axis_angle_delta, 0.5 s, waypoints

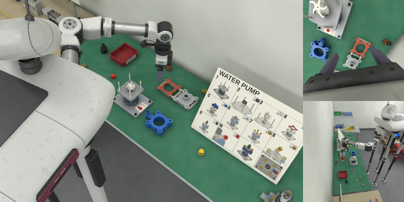R 731 -75 154, -3 6 -100, 92 40 0, 92. Base. Camera -206 -543 1250, 55 30 -78, 47 -88 -1

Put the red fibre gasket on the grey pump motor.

position: 3.9 -3.0 -6.9; rotation: -0.10 -0.01 -1.00 33.8
base: 0.0 0.0 0.0
